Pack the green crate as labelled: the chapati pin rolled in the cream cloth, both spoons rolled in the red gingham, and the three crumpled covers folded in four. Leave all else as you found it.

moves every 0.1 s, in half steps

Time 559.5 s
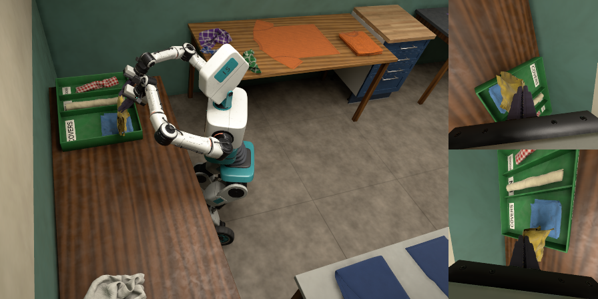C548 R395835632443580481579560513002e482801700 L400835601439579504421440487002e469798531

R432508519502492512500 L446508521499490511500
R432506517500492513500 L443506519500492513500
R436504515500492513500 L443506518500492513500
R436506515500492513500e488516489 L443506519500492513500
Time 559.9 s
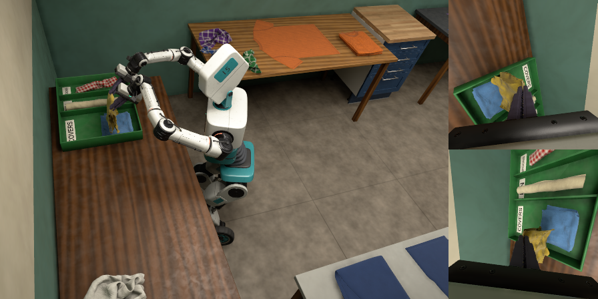C548 R380837636438575477573566518002e478806698 L388837606433574499427434482003e466800540

R434506518500494513500 L443506519498492513500
R434506516500494513500 L443504519498492513500
R434508516500492513500 L443504519498490513500
R436508515499494511500 L445506519498492513500
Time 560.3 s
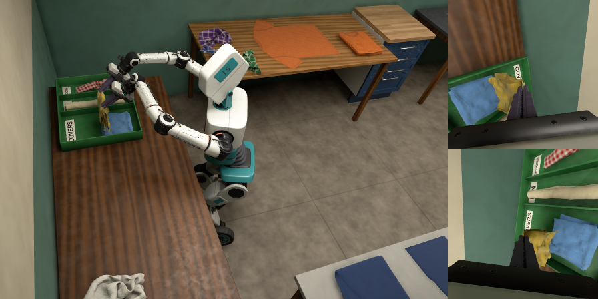C548 R366838640433569473566572522002e474811693 L375838610427568493434428478003e465804553

R444514509497498511500 L449516511497496511500e500518542
R449522499497500511500 L451522498497498511500e499518523
R452526494497500511500 L455526495497500511500
R454526493497500511500 L454528493497500511500
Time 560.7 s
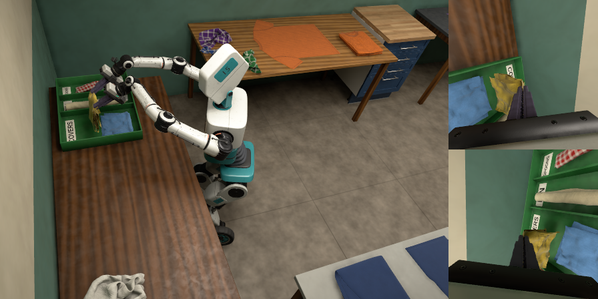C548 R354843640429563470560577521002e470817686 L364843611422562490440423479003e465808560

R455526495497500511500 L453528496497500511500
R453528496497502511500 L453526496497500511500
R453526496497502511500 L455528495497500511500
R459526496497500509500 L459528496497500509500
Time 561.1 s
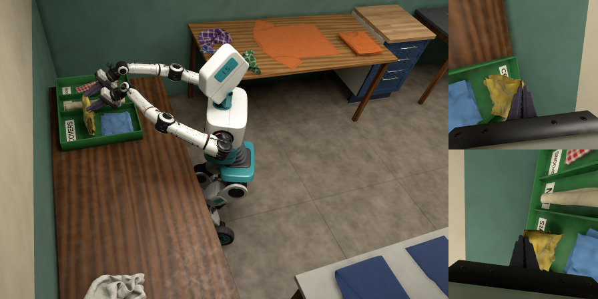C548 R344849639424557469554582519002e467823676 L354849610418556489447418481003e464816566

R479526500 L479526500
R499526502 L499524502
R508524506502502499500 L509524503501500498500
R509526503501502498500 L511524503
